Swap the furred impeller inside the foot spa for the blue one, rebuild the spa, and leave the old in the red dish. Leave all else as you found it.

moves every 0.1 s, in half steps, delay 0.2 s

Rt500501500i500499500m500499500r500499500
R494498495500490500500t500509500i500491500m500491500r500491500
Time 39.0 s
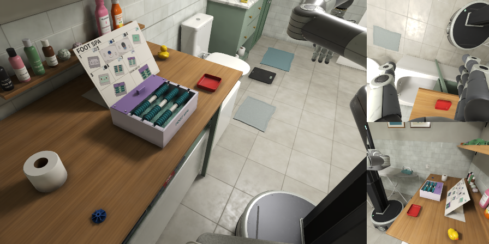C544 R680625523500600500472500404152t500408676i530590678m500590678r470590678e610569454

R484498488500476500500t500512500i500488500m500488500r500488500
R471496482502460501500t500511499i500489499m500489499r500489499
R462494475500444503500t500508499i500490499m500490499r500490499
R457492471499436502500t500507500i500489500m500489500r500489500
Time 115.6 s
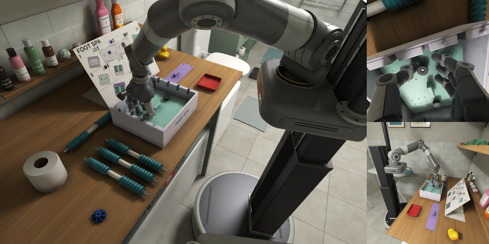C544 R467665432497600504435495575044t500465677i530517678m500532678r470530678e513531369

R511500525t500517495e494504508
R505500531t500517495
R494500532t500516495
R486500529t500513497
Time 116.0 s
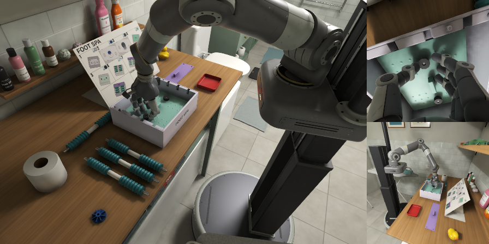C544 R470665434497600504434495575040t500469676i530517678m500532678r470530678e513531370

R477500521t500504500
R477500515t500492503
R477500508t500488504
R474500501t500489503
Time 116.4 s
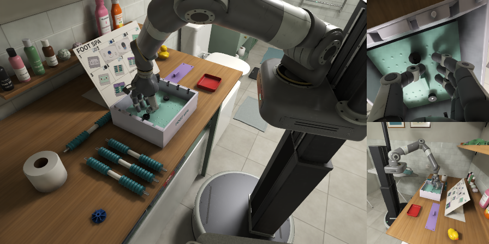C544 R468665441497600504435495575026t500483672i530517678m500532678r470530678e511532374

R476500495
R477500488t500490501
R481500481t500487501
R485500477t500485502
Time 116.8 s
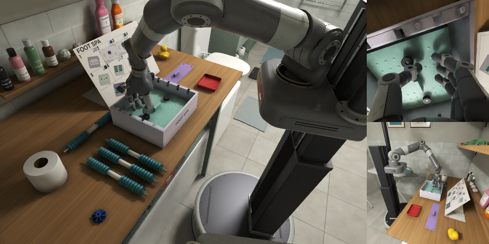C544 R463664441497600504435495575035t500474675i530517678m500532678r470530678e509534375

R490502473t500484502
R498504469t500484503
R506504468t500485503
R517502470t500488503
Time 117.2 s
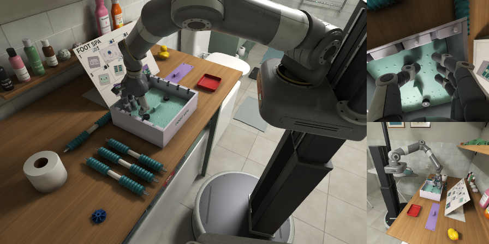C544 R458664437497600504435495575040t500469675i530517678m500532678r470530678e510535372

R525502479t500494502e512496477
R527500487t500506500
R523500492t500511499
R523500499t500510498
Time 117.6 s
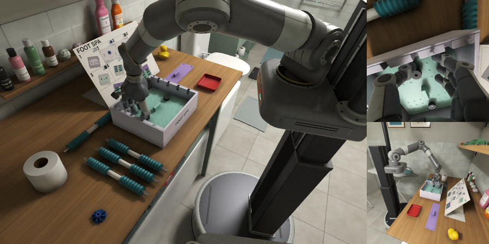C544 R462665432497600504435495576051t500458678i530517678m500532678r470530678e513534368

R524500508t500507498
R522498514t500509496
R520498520t500511496
R515498523t500512495
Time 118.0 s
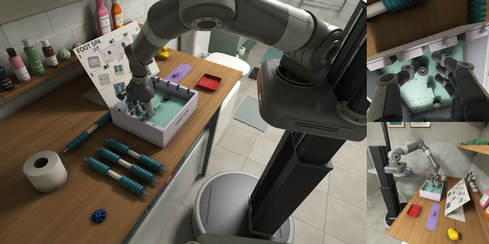C544 R467665431497600504435495576043t500466677i530517678m500532678r470530678e513531368

R510498530t500513496
R504500532t500514496
R494500532t500513497
R486500529t500510499
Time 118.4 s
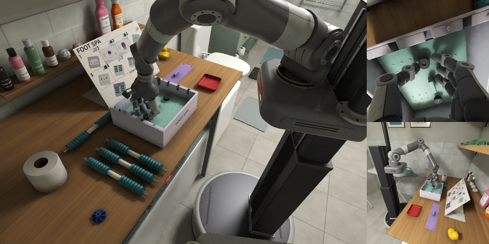C544 R470664435497600504435495575039t500470675i530517678m500532678r470530678e512530372

R480502520t500502502
R477502515t500494504
R475500507t500490503
R474498501
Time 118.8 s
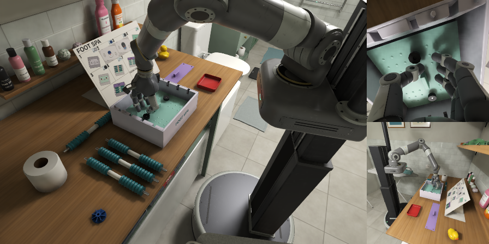C544 R467665441497600504435495575030t500479674i530517678m500532678r470530678e510532375

R475498494t500492500
R475500487t500489500e499514487
R481502481t500489500
R485502477t500487501
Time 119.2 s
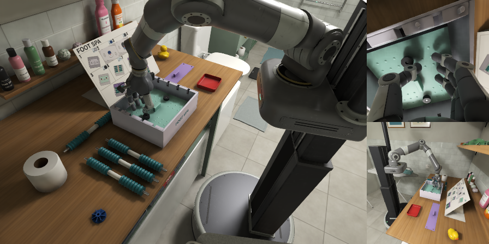C544 R462664441497600504435495575036t500473675i530517678m500532678r470530678e509535375

R491502471t500487501
R496502468t500487503
R505504466t500489503
R515502469t500493503
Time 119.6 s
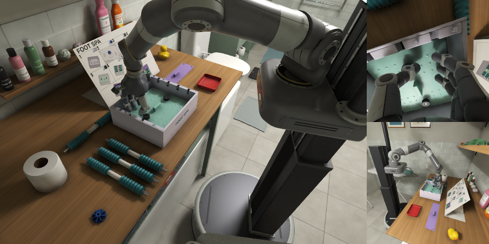C544 R459664438497600504435495575039t500470674i530517678m500532678r470530678e510535373

R523502479t500500503
R524500488t500508501
R524500495t500510499
R526500499t500515496
